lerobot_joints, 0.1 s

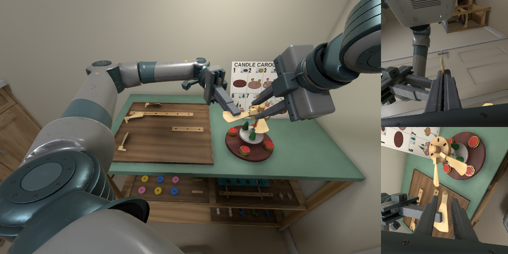R joints 104 13 -75 119 -98 80 -31, 497 130 317, 36 44 -82, -52 -63 -57, 28. L joints 85 60 -87 98 -10 80 -2, 478 187 285, -48 -87 -12, 8 9 -99, 2. Torso joints 656. Base. Head 40 43. Camera 119 55 567, 56 47 -68, 64 -77 0
{"right_j1.pos": 104.4, "right_j2.pos": 13.5, "right_j3.pos": -74.6, "right_j4.pos": 118.9, "right_j5.pos": -98.1, "right_j6.pos": 80.3, "right_j7.pos": -31.3, "right_grip.pos": 22, "left_j1.pos": 84.6, "left_j2.pos": 59.8, "left_j3.pos": -87.1, "left_j4.pos": 98.3, "left_j5.pos": -10.0, "left_j6.pos": 80.2, "left_j7.pos": -1.8, "left_grip.pos": 1, "t1.pos": 656.4, "forward.pos": 0.0, "left.pos": 0.0, "turn_left.pos": 0.0, "pan.pos": 40.0, "tilt.pos": 42.9}

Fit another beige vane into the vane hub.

{"right_j1.pos": 102.5, "right_j2.pos": 12.2, "right_j3.pos": -76.6, "right_j4.pos": 117.9, "right_j5.pos": -101.4, "right_j6.pos": 79.3, "right_j7.pos": -31.7, "right_grip.pos": 22, "left_j1.pos": 84.6, "left_j2.pos": 59.8, "left_j3.pos": -87.1, "left_j4.pos": 98.3, "left_j5.pos": -10.0, "left_j6.pos": 80.2, "left_j7.pos": -1.8, "left_grip.pos": 0, "t1.pos": 656.5, "forward.pos": 0.0, "left.pos": 0.0, "turn_left.pos": 0.0, "pan.pos": 40.0, "tilt.pos": 42.9}
